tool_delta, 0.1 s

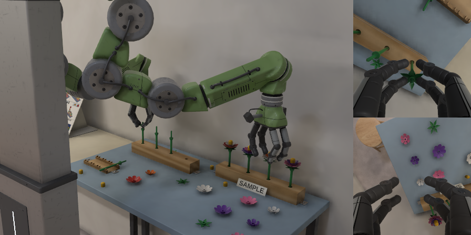R 269 439 1097, 0 100 0, -50 0 87, 43, tips 18 -30 147, 18 29 146, -18 29 146, -18 -29 146. L -145 530 1666, 0 100 0, -98 0 22, 11, tips 18 14 146, 18 -13 147, -18 -16 147, -18 16 147. Base. Camera 1453, 0 29 96, 100 -1 0

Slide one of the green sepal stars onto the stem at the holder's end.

R500500500500500500499t500500500i500500499m500500499r500499499 L500500511500500500501i500500500m500518492r500484494
